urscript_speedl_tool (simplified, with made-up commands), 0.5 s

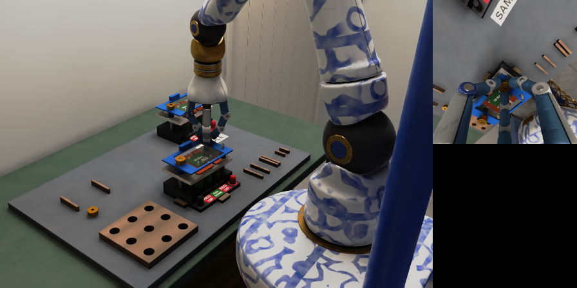R -13 506 959, 0 100 -1, 86 0 -51, 18, tips 0 -16 146, 14 8 146, -16 8 146. Base. Camera 630, 1 48 88, 100 -2 0

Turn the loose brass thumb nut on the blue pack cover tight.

speedl(in_tool([0.000, 0.000, 0.000, 0.00, 0.00, -0.21]), a=5)
rq_move(220)
set_thumb([0.000, -0.018, 0.008])
set_index([0.019, 0.008, 0.008])
set_middle([-0.024, 0.012, 0.011])
set_base([0.000, 0.000, 0.000])
